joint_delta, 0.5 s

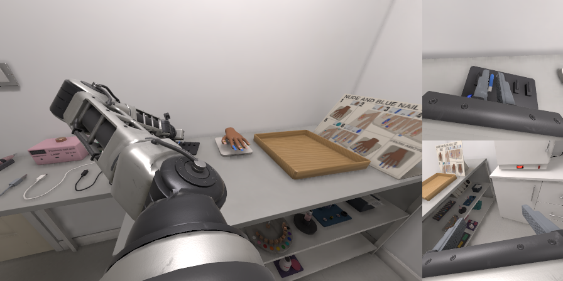R joints -4 60 47 135 -85 75 0, 379 -301 242, 76 50 -42, 55 -84 0, 110. L joints 65 137 -108 89 -136 14 78, 24 817 52, 23 77 -60, 96 -28 0, 16. Torso joints 312. Base. Head 78 27. Camera 59 90 395, 19 87 -45, 98 -21 0

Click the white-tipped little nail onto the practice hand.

L527491485490486503496500 B500500500
